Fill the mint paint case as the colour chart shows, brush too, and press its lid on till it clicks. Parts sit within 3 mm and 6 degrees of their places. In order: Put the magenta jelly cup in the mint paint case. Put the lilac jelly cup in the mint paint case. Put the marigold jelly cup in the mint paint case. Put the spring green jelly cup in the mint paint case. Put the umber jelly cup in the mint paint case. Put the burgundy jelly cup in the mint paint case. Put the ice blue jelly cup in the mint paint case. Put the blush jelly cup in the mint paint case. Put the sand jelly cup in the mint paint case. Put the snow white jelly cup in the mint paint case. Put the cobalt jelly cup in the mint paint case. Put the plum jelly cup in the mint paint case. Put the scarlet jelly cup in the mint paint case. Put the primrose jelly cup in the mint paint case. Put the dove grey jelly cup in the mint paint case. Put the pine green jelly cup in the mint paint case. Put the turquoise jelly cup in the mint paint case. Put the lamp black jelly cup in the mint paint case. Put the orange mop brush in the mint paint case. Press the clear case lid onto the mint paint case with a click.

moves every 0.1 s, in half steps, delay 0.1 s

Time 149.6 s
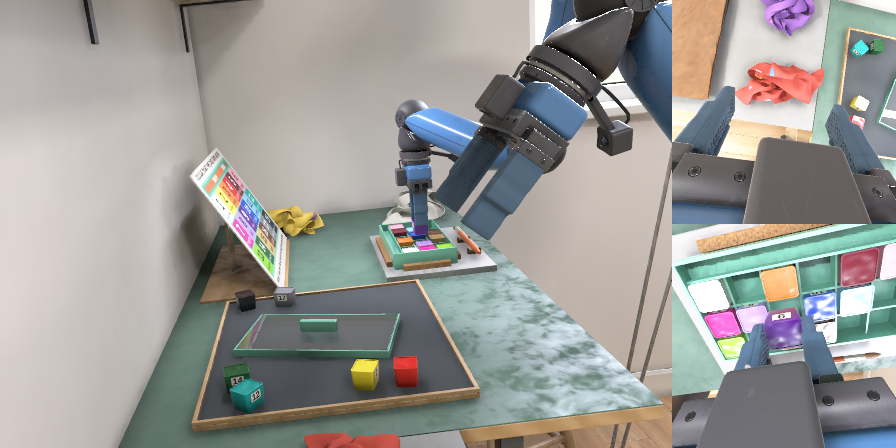C515 R539593591500600500494500600035e585546527 L525538391436577495493500600094e618550397

hold
hold
R500510500
R500522500
R502528499
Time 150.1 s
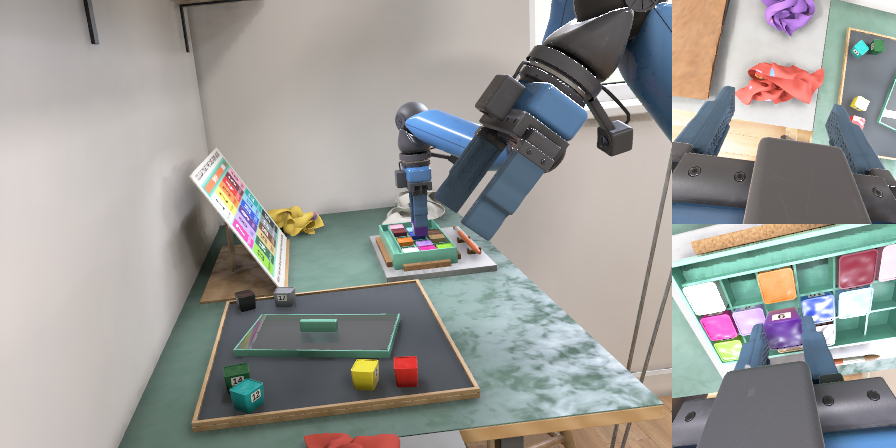C515 R539595591500600500494500600035e585546527 L525538391436577495493500600094e618550397

R502528499500498500500
R500522500
R500516500500500500510
R500508500500500500506
hold
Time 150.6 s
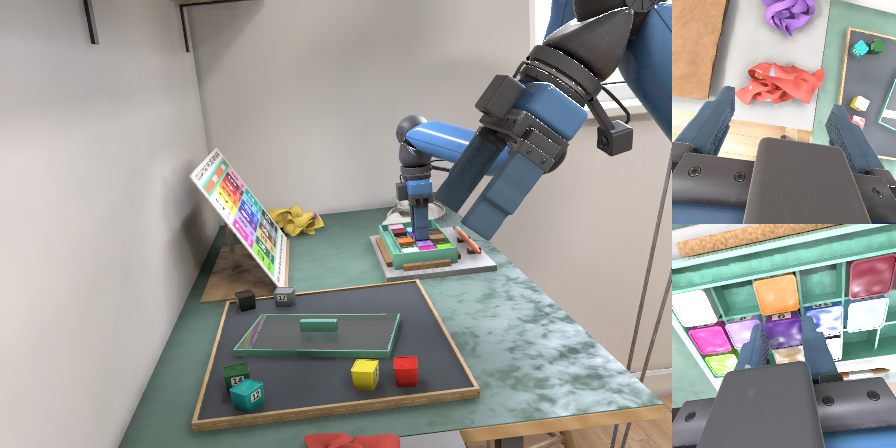C515 R539602591500600500494500600035e586546527 L525538391436577495493500600094e618550397

hold
hold
hold
hold
hold
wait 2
